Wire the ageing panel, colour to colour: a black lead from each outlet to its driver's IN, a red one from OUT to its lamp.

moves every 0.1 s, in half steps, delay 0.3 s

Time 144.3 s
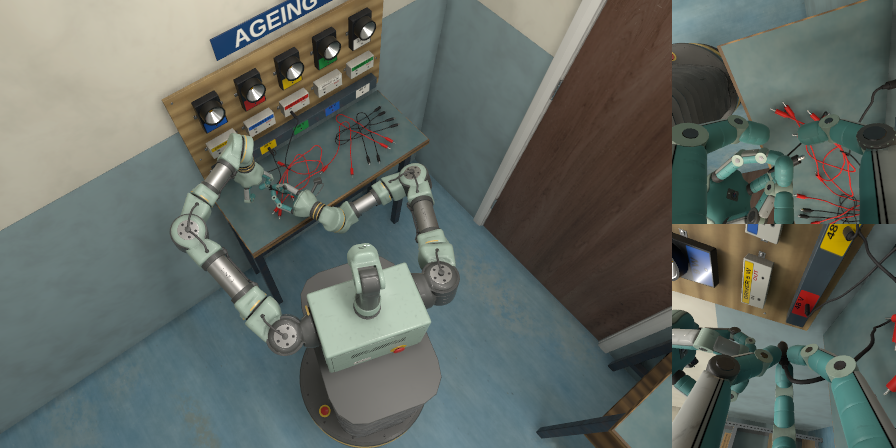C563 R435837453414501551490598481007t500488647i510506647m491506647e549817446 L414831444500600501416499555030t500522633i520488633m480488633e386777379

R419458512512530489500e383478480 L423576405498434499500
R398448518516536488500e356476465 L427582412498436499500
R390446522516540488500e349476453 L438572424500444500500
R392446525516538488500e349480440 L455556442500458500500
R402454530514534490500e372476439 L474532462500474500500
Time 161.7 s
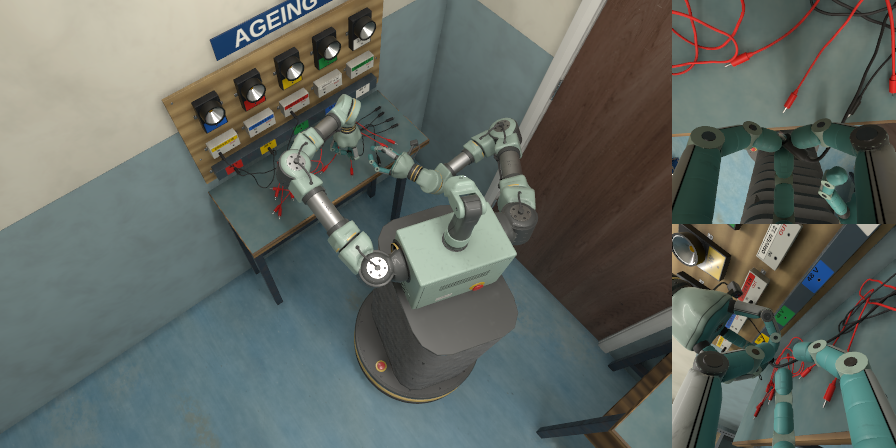C563 R516842491415499552507599514022t500481646i516509647m483509646e622817490 L494844494501600500553500585009t500516632i509494631m490494632e456779434

hold
hold
hold
hold
L503498497502502501500
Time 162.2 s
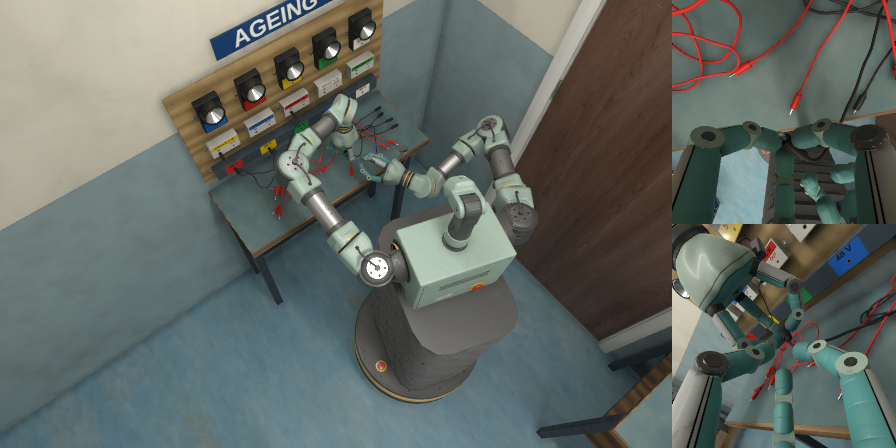C563 R510842485412500548512597522022t500481646i516509647m483509646e617816491 L493844494501600500558500581010t500516632i509494632m489494632e456779434

R503496499 L505498497
R504496499
L503496499500500500500
L503496499
hold
hold
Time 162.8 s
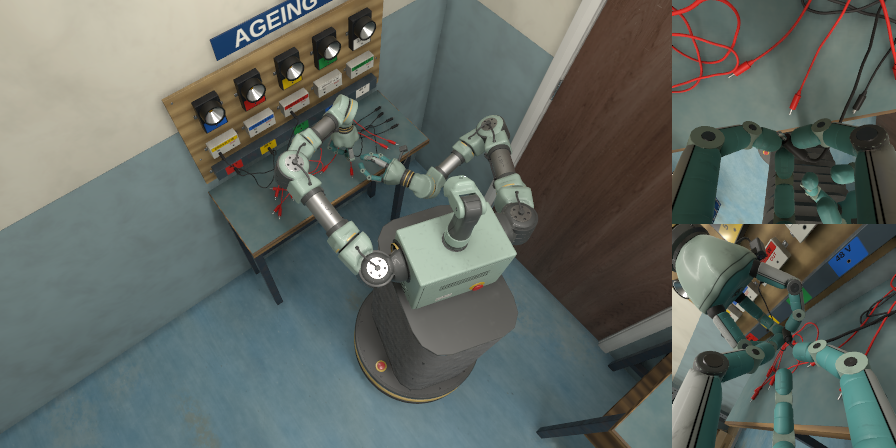C563 R511842485412500548512597522022t500481646i516509647m483509646e617816491 L494844494500600501559499581010t500516632i509494632m489494632e456779434

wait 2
R495504509501498509500
R488510519501496517500
R475512528502496520500
R464504527
R457496522 L501498498
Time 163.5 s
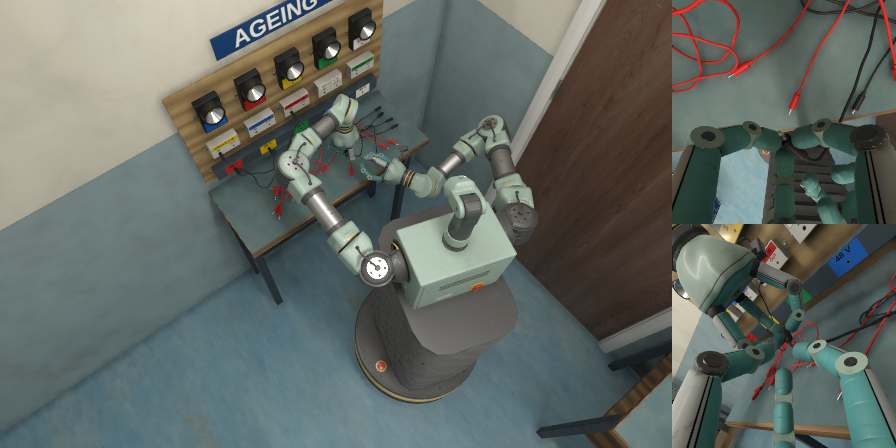C563 R510842486412497548509597522022t500481646i516509647m483509646e618818490 L494844494500600500559499581010t500516632i509494632m489494632e456779434

R457494518t500503500i496498500m503498500
R463494511t500504500m504498500
R472494508t500504500i496498500m504498500
R485496502t500504500i495498500m504498500
Rt500504500i496498500m504498500
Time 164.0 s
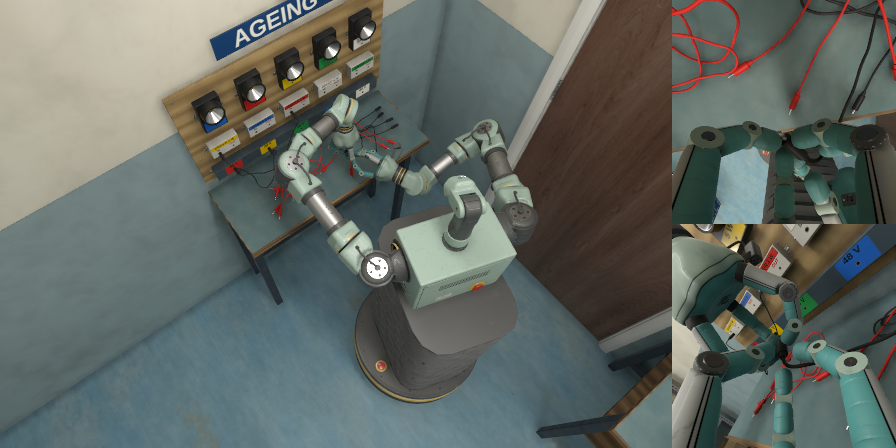C563 R502843492412491546502597523019t500483646i515508647m485509647e612820490 L494844494500600500559500581010t500516632i509494632m489494632e456779434

R499498497t500504500i496497500m504498500
Rt500499500i500499500m505497500 Lt500494496i499504498m501503498
Rt500499500m505497500 Li498505498m502504498
Rt500504498i494497497m505497497 Lt500493496
Rt500509497i490495495m508495494
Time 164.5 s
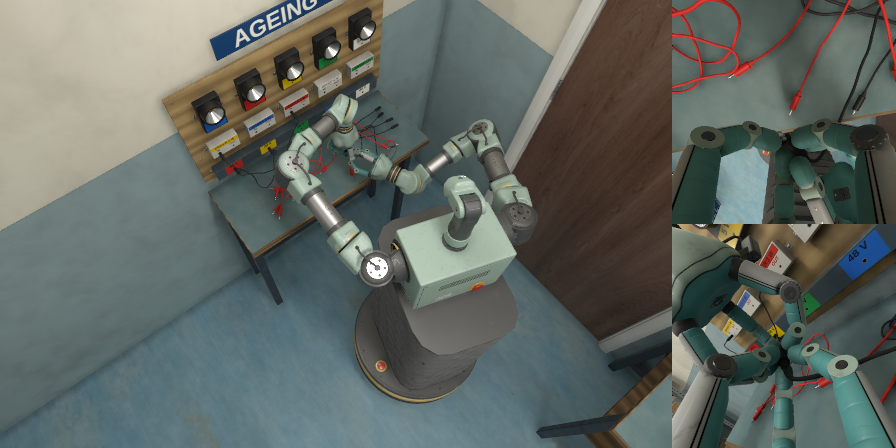C563 R500843492412491547502597523010t500487647i511506647m489507647e610820490 L494844494500600500558499581010t500516632i510494632m489494632e456779434

Rt500511495i486493493m511493492
hold
Ri488493493
hold
Lt500495497i498504498m501503498
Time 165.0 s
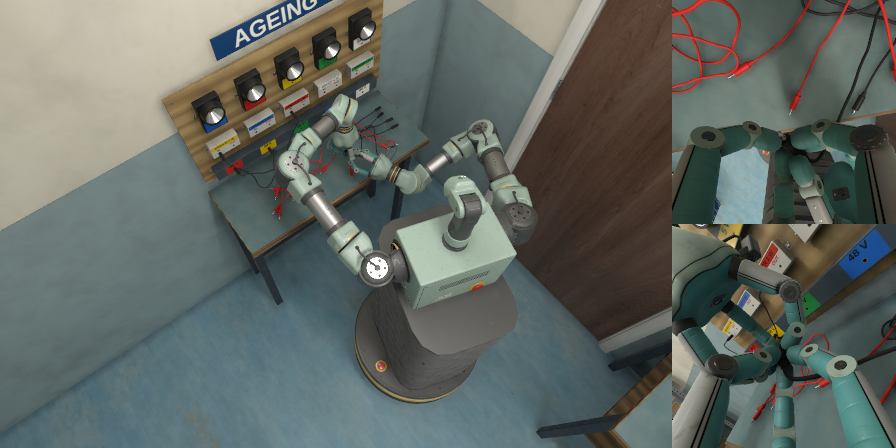C563 R500843492412491547502597523007t500488646i510506647m491506647e610820490 L494844494500600500559499581009t500515632i509494632m490494632e456779434

Lt500498499i499502499m500501499
Lt500501500i501500500m499500500
Lt500502500i502499500m498499500
Lt500503500i503499500m497498500
Lt500504500i504498500m495498500
Rt500508496i490494494m509494494 Lt500508501i510495501m490495501
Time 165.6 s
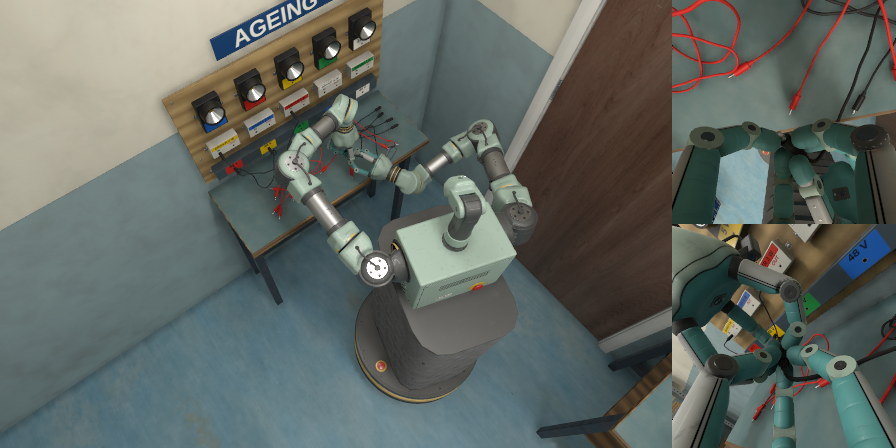C563 R500843492412491547502597523007t500488646i510506647m491506647e610820490 L494844494500600500559499581012t500517632i510493632m489493632e456779434

R501496498t500506497i492494495m508495495 Lt500508500i511495500m490495501
Lt500503500i507497500m490496501
Lt500498500i502499501m493497502
Lm495498502
Li499501500m499500501
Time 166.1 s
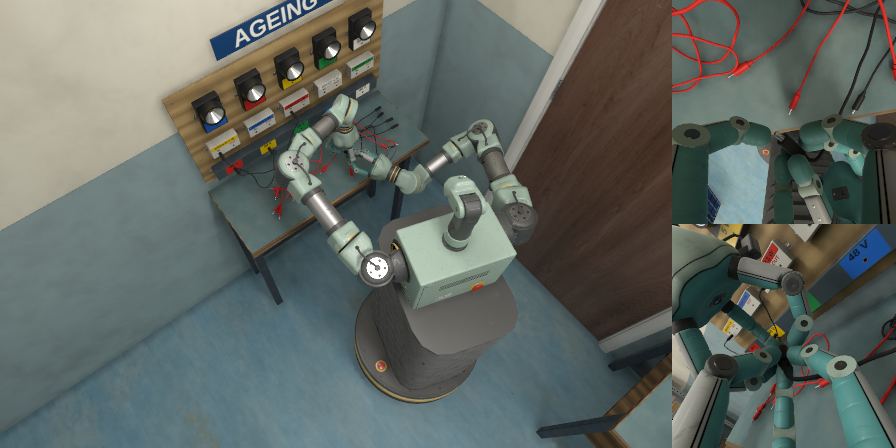C563 R499843492412491546502597523007t500488646i510506647m491506646e610820490 L494844494501600500559499581032t500526632i521488632m480488631e456779434

L501496498i499501500m503502500
L496494501m504502500
L491488503m504502500
L484474503
L485460500m503501499
L492446485500494500500m501500500
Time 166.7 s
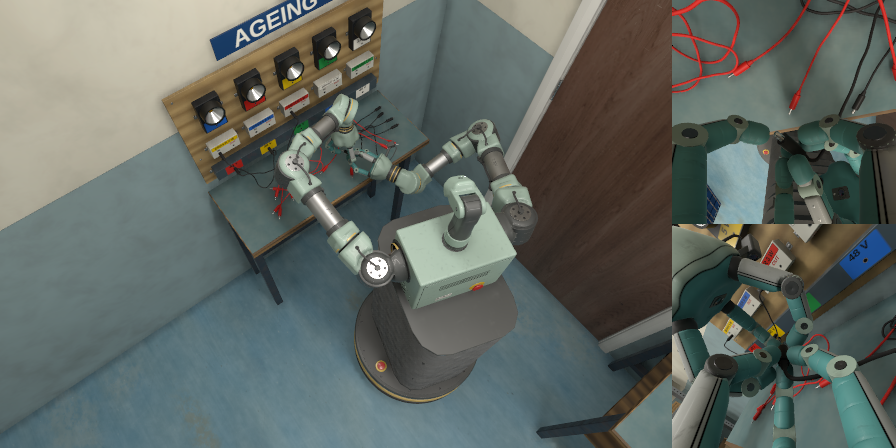C563 R499843493412491546502597523007t500488646i510506647m491506646e610820490 L493844494500600500559500581031t500523633i520489633m478488633e456778434

L496444467500486500500
L482462444500466500500m499500500
R498498499499500502500 L458488428500446500500
R489500503497504501500 L425518418500422500500
R472502510495510503500 L401536414500406500500
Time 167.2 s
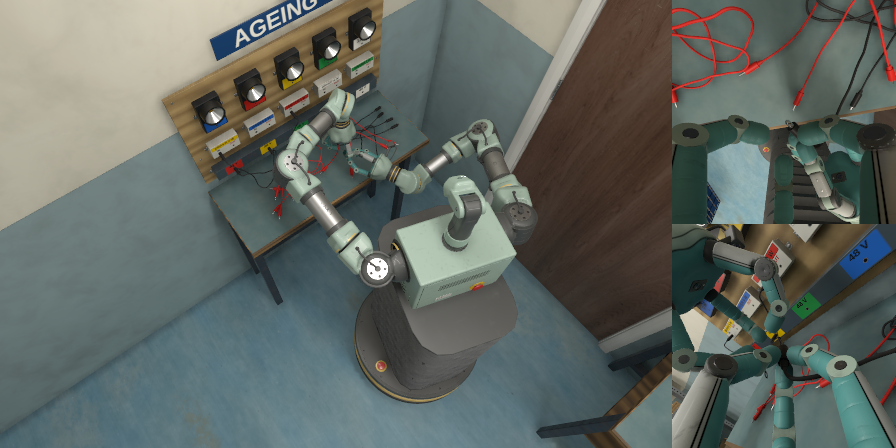C563 R499843492412491546502597523007t500488646i510506647m491506646e610820490 L491835492501600500555499584029t500522633i520489633m481489633e454773429

R443506522489522503500e431526487 L393550414498398499500
R416510534484532505500e397540474 L396560411498396499500
R389516545479542506500e363550457 L407566410498398499500
R376520555477548507500t500507497i490494495 L419568412500404500500
R375518559477546505500t500508496i489493494m510494494 L439556426499422502500
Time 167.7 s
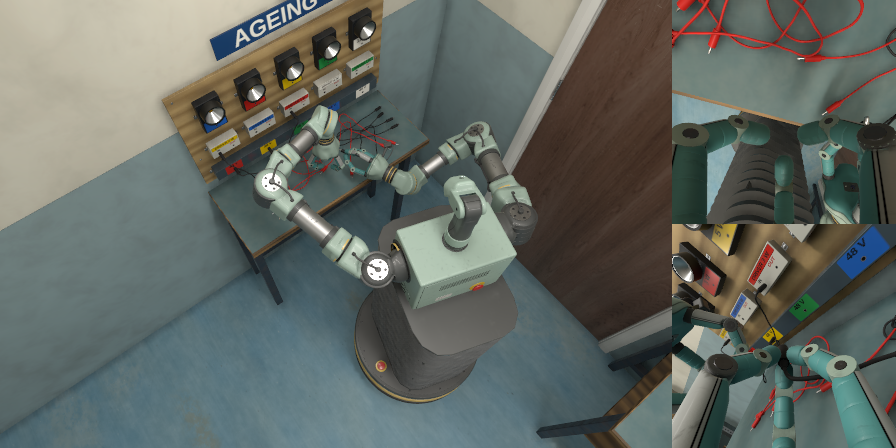C563 R494844495416491553502598519007t500488646i510506647m491506646e601824488 L474840475500600501497499600029t500522633i520489633m480489633e437780411

R386514563479540506500t500509496i488493494m511493494 L460538448499446502500
R412508560484528503500i488493493 L482518471499470502500
R436502557491518503500
R461498544
R476496530
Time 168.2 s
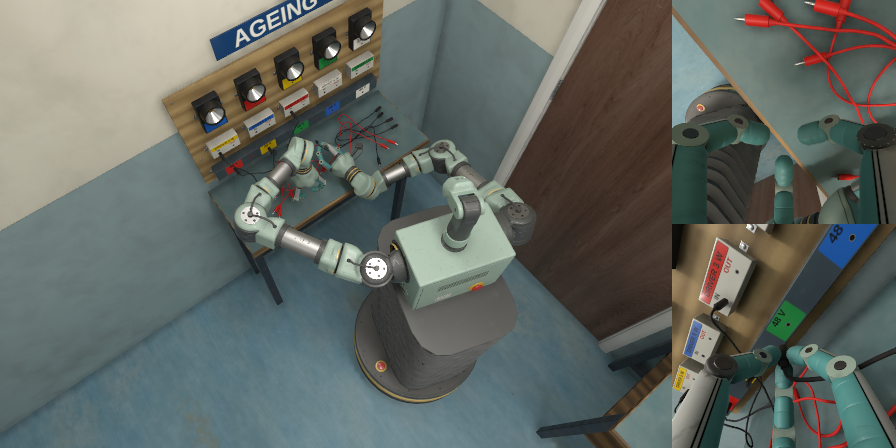C563 R470848507435498576501600504007t500488646i509506647m491506646e576831477 L459852460500600501444500583029t500522633i520489633m480489633e428788396

hold
Rt500506497i492494495m508495495
hold
hold
hold
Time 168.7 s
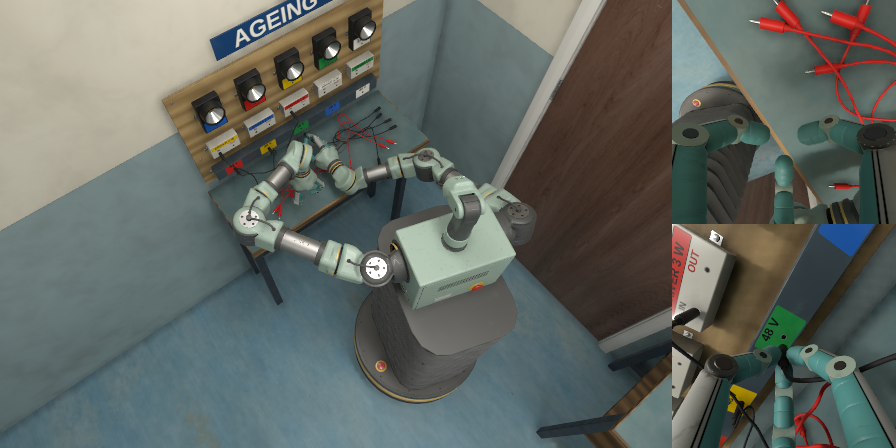C563 R461849516441500581500600500007t500488646i509506647m491506647e564830470 L458854458500600500439499579029t500522633i520489633m480489633e428789395

hold
R504496499
hold
hold
hold
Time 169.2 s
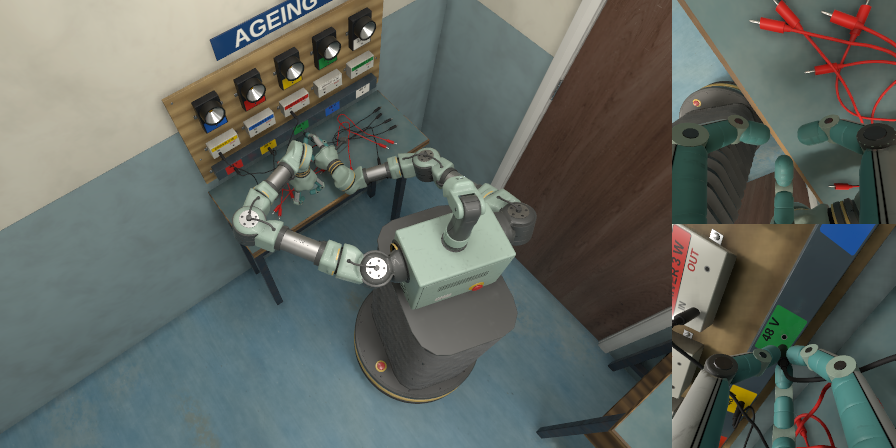C563 R461849516441500580500600500007t500488646i510506647m491506646e564830470 L458853458500600500439500579029t500522633i520489633m480489633e427789395

Rt500508496i490494494m510494494
Rt500513494i484490490m515491490
Rt500515492i481488487m518489487
Rt500515492
Rm518489488
hold
R503496499
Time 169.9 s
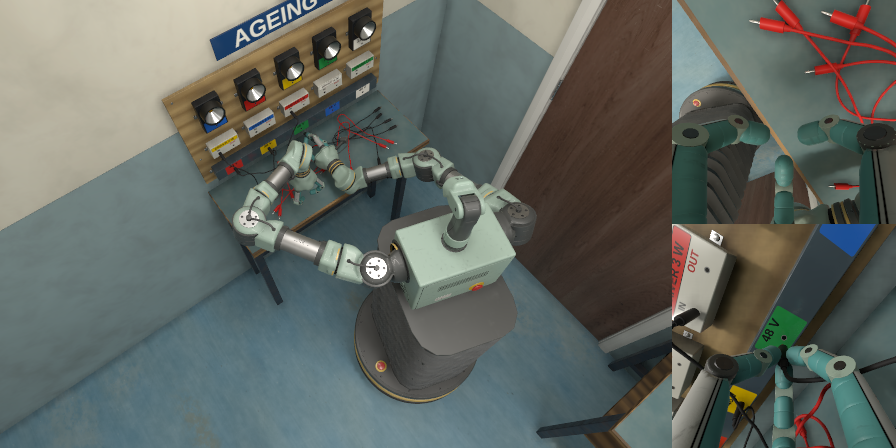C563 R461849516441500580500600500006t500488646i509506646m491505646e564830470 L458854458500600500439500579029t500522633i520489633m480489633e428789395

R502496501
R501496504498500499500
R497496510497500497500
R493496515
R493496517
R493498517
R491496514
R491498516
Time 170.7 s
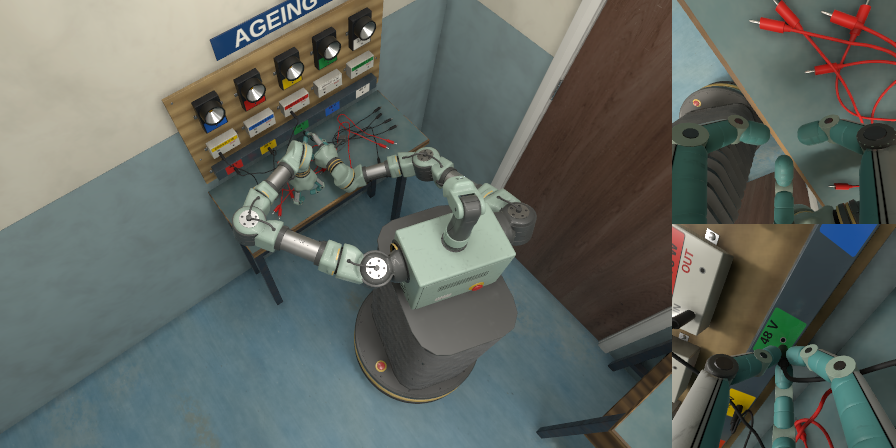C563 R460849518441502581502600499006t500488646i509506646m491505646e562829470 L458853458500600500439500579029t500522633i520489633m480489633e428789395

R490500518t500516491i480488486m519489487
R488500524t500518490i478486484m522487484 L502498501
R485500527t500520489i476485482m524486482
Rt500520488i475484480m525485481
hold
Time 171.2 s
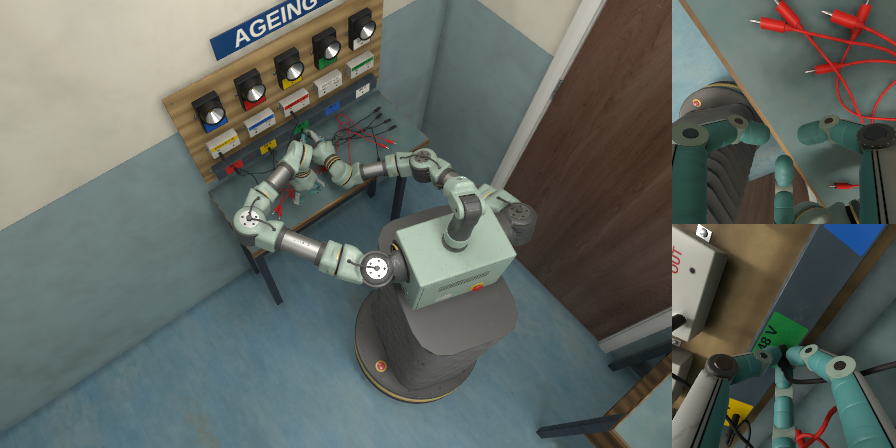C563 R458849521441502580501600499005t500489646i509506646m491506646e560828467 L458853458500600501439499579029t500522633i520489633m480489633e428789395

R502498507
R508496496e504494508
R508496494
hold
L503494497500500500500
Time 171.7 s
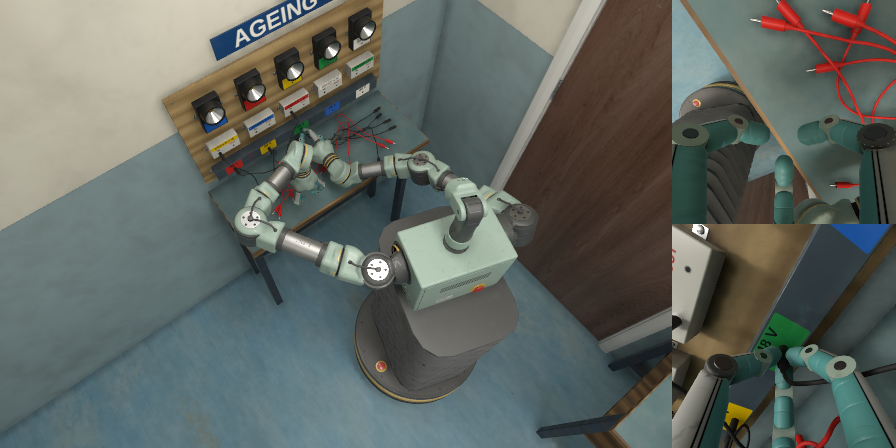C563 R457849522440502580501600499005t500489646i508506646m492505645e558828466 L458853458500600501439499579029t500522633i520489633m480489633e428789395

hold
Rt500519490i478486484m522487484
Rt500515492i482489488m518490488
Rt500513493i484490489m516491490
Rt500506496i492495495m507496495
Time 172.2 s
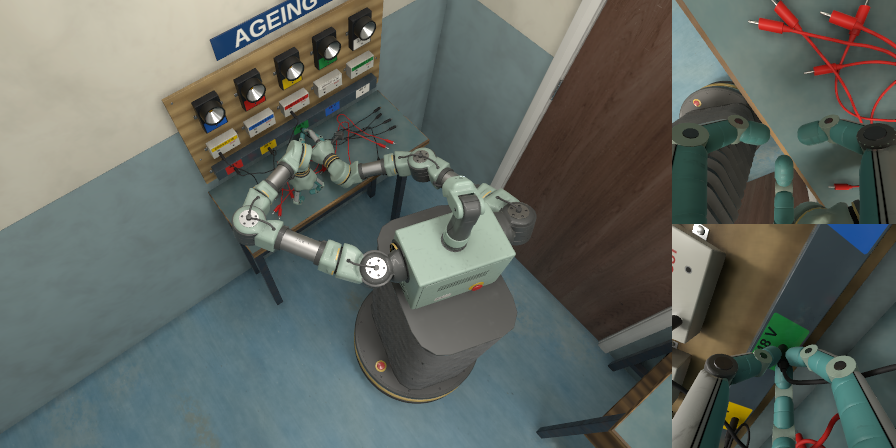C563 R457849522441502580502600499005t500488646i508506646m491505646e559827468 L458854459500600500439500579029t500522633i520489633m480489633e427789395

Rt500497499i503501499m497501499
Rt500495500i506503500m494504500
Rt500495501i507503501m494504501
hold
Ri502501501m498501501
hold
R506496495
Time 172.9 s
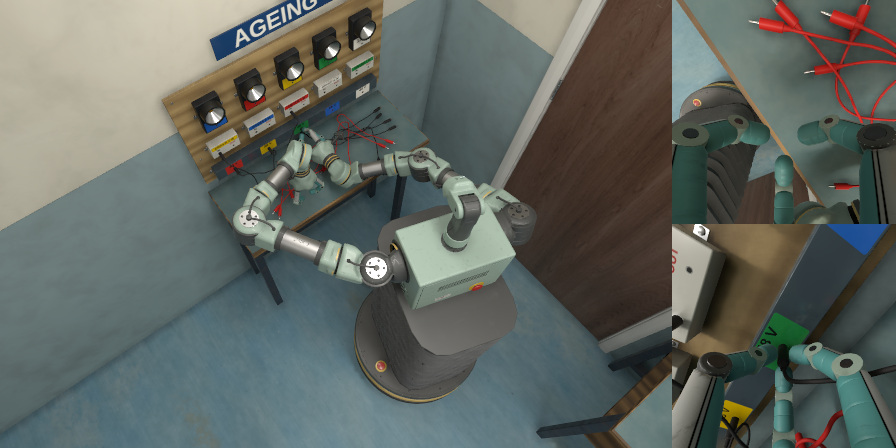C563 R457849522441502581502600499018t500483646i515508646m485509646e560827468 L458853458500600500439500579029t500522633i520489633m480489633e428789395

R509496490
R517496480t500499500i501501500m499500500
R528498465
R544496447
R561496433
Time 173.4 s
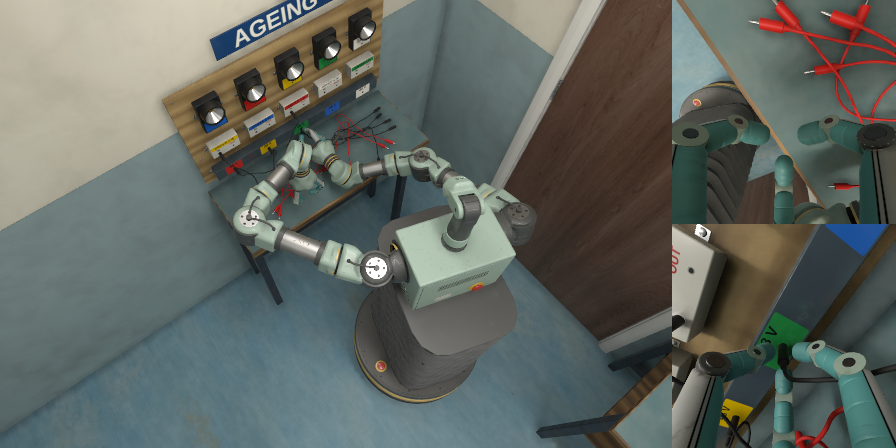C563 R458849520441502580502600499021t500482647i516509647m484509647e561827469 L458854458500600500439500579029t500522633i520489633m480489633e428789395

R580492433
R597490445503500499500e580522540
R615484467506498495500 L510498503
R631480491508496494500 L518498510
R642476509509496492500 L540500525
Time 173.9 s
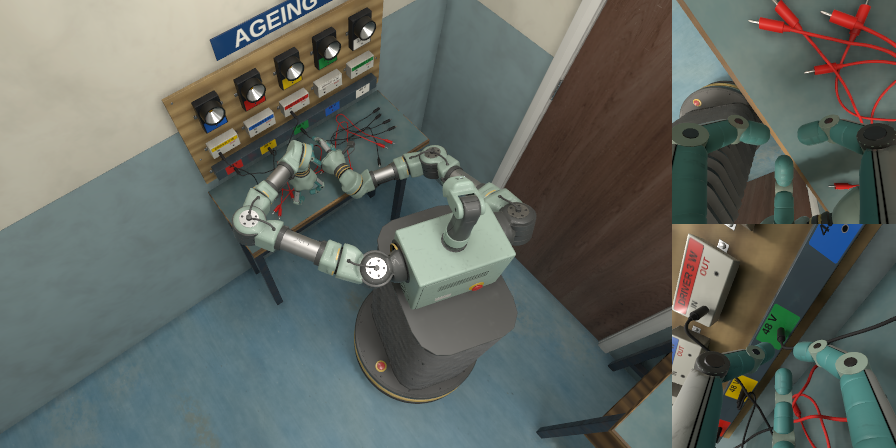C563 R471849508441502580502600498022t500481647i517510647m483509647e573833475 L458853458500600500439500579029t500522633i520489633m480489633e428789395

R649474520509494492500 L566504544
R650474522509494490500e644464541 L593510563
R650474522509494490500e647454534 L611514579
R648474521509494490500e646446523 L626516588
R648474521509496492500e651446512 L631516591
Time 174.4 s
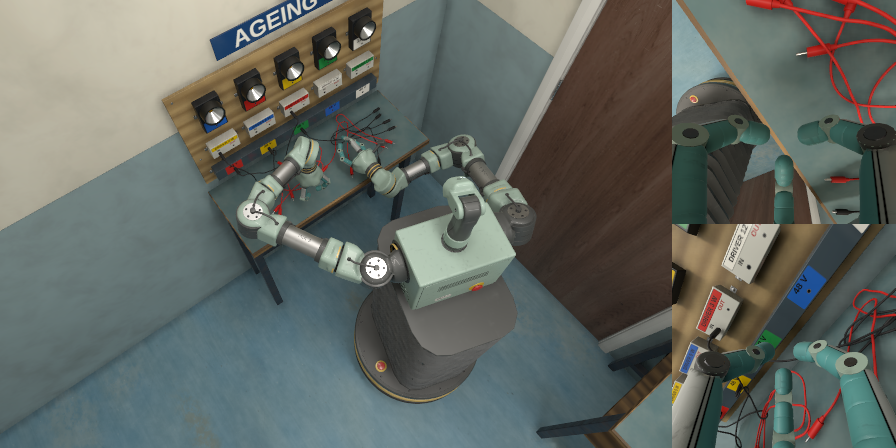C563 R500845509438501578508600504022t500481647i517510647m483509647e602831486 L467855465500600500439500579029t500522633i520489633m480489633e431789405

R648474521509496492500 L633516592
R649474520509494492500 L633516592
R643476518509494492500 L633518592
R631476518509494492500 L633518592
R605480514506496494500e610458463 L626516588
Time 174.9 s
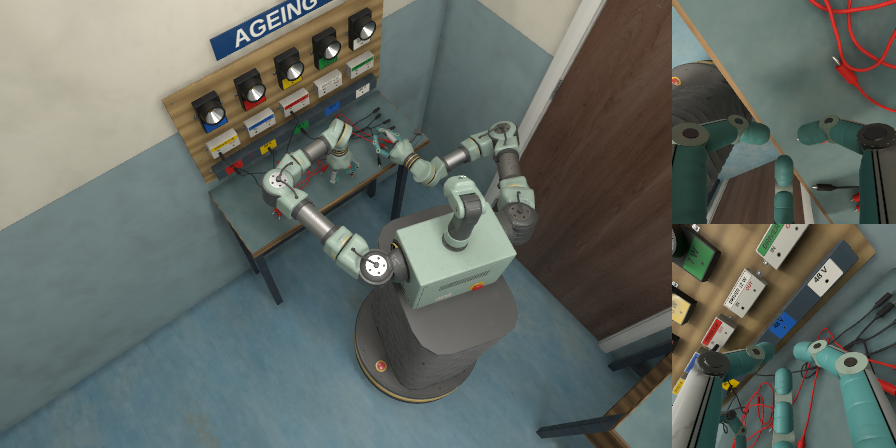C563 R532840514435501576514598511022t500481647i517510647m483509647e634819488 L494859485500600500439500579029t500522633i520489633m480489633e450791431

R575484509506498495500e576464471 L613514580
R543490503e543480482 L591510564
L565506546
L538504527
hold
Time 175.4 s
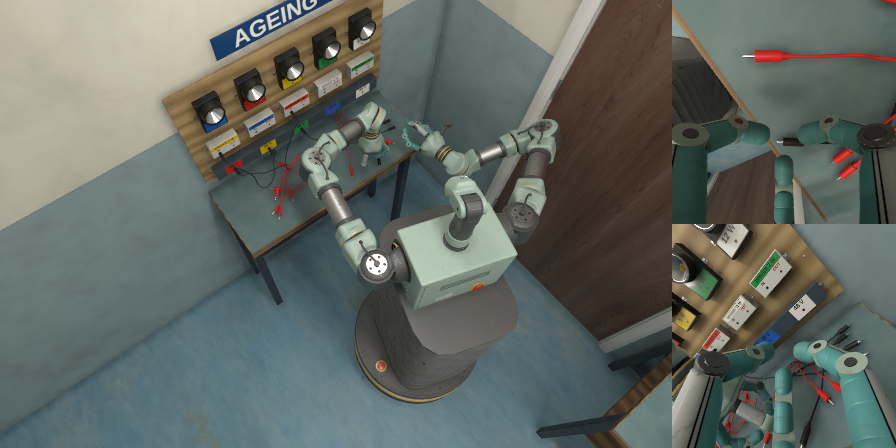C563 R553836517433500574518597516022t500481647i517510647m483509647e657811481 L520862504500600499439500579029t500522633i520489633m480489633e476795449

hold
hold
hold
hold
hold
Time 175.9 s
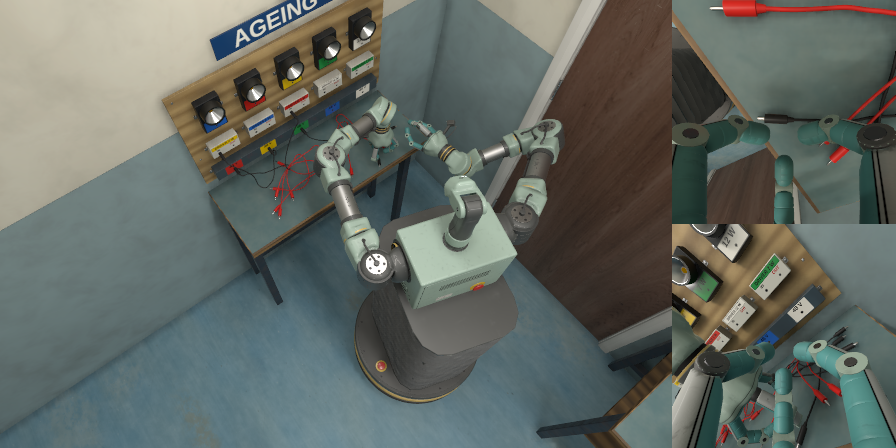C563 R554836517433500574518597516022t500481647i517510647m483509647e658811481 L525863507500600500439500579029t500522633i520489633m480489633e482796452

R497498497 L497498497
L495498496
R495498496
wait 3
L495494496500508500500
L487492494501520503500
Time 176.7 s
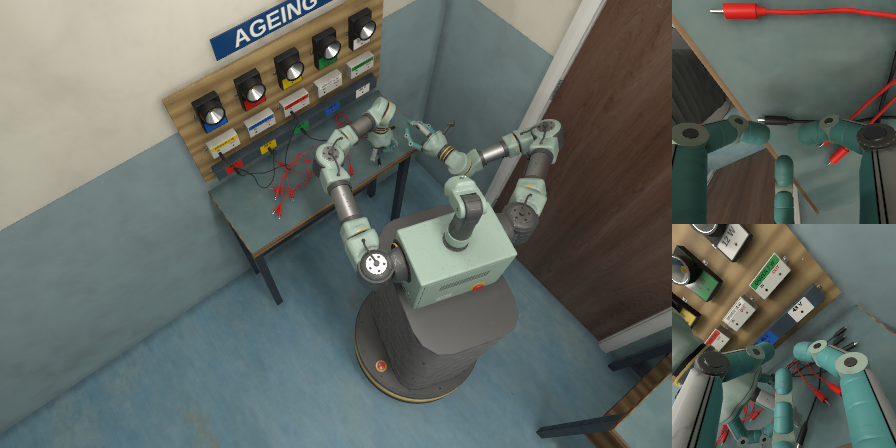C563 R553836517433500574518597516022t500481647i517510647m483509647e658811481 L525863507500600500439500579029t500522633i520489633m480489633e481796452

L474488490503540505500
L461488486503560509500
L449484482503580511500
L441482480502594515500
R490498491500498500500 L440482477499602516500
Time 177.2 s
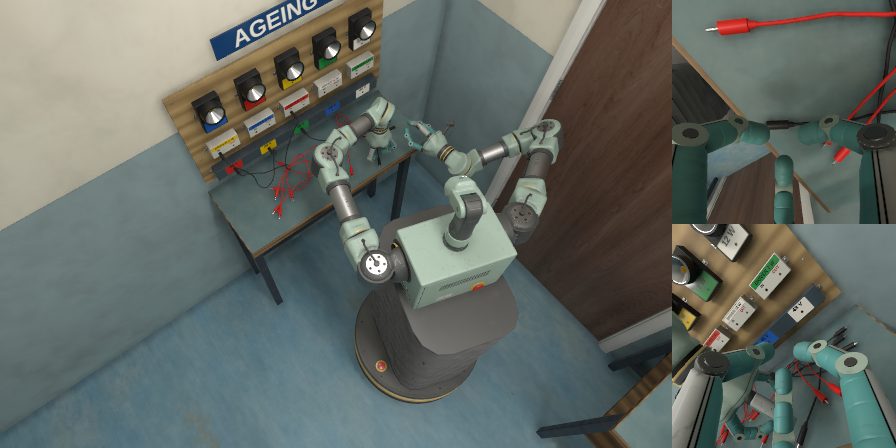C563 R553836517433500574518597516022t500481647i517510647m483509647e658811481 L521862506498600501456498590029t500522633i520489633m480489633e479794451

R477500480 L438482476497606518500
R453502462500494500500 L436482476495606517500
R431504447501494498500 L436482478494606519500
R409506429501492498500e406530533 L433480481491604520500
R395508419500490500500e387534534 L431482485491604522500
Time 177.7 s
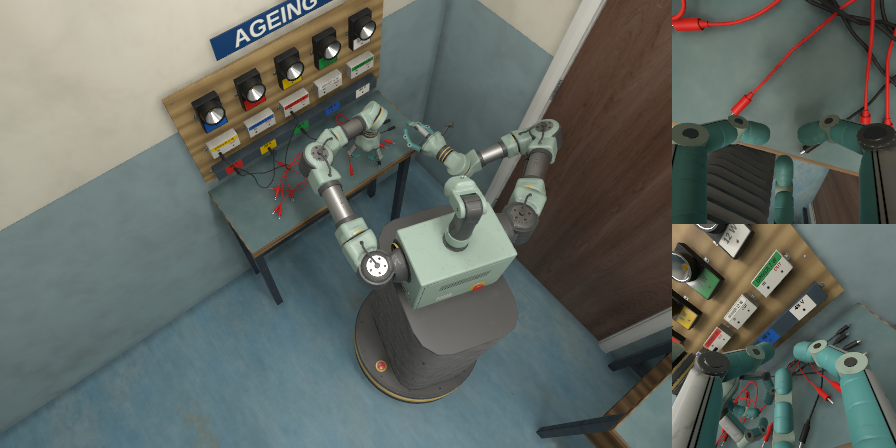C563 R550836514432500573517597516022t500481647i517510647m483509647e655812483 L509859502488599506528497596029t500522633i520489633m480489633e471786445

R387506412500488500500 L431482487488604524500
R387508412500488500500 L431482487486604525500
R395506419500490500500 L431482485483602526500
R410506428500490500500 L434480483481600526500
R433504445 L440482483481592526500
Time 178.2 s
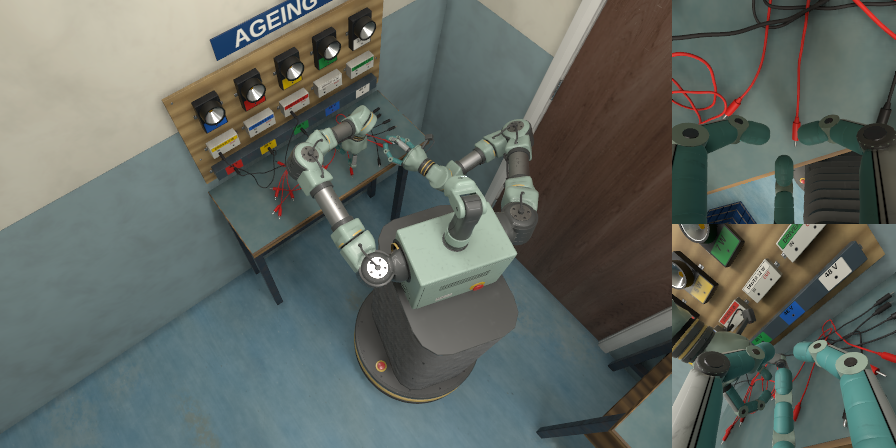C563 R528839498426500568517597518022t500481647i517510647m483509647e632820489 L494856499479597512586513549029t500522633i520489633m480489633e464778439

R455502463 L448484486483582522500
R477498480500498500500 L464488489486562517500
R490498491500498500500 L475490492492542512500
L489494494496522507500
hold
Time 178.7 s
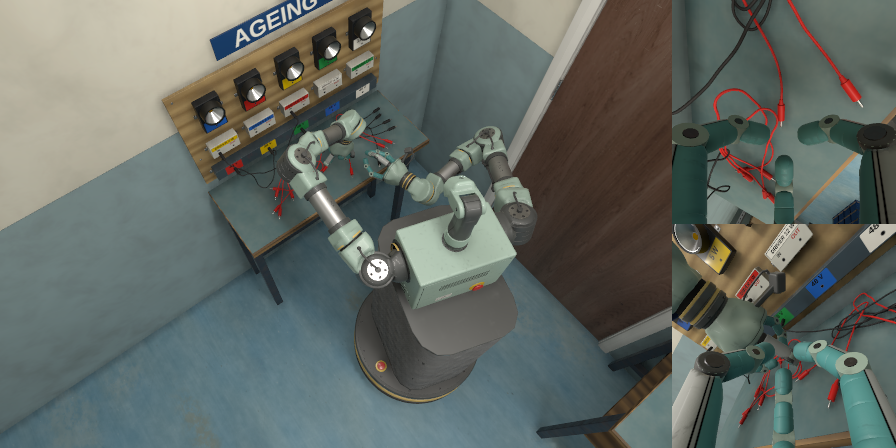C563 R514840487424500564516597518022t500481647i517510647m483509647e615827488 L481853497472595516594531485029t500522633i520489633m480489633e459772433

R503498499
hold
hold
hold
hold
hold
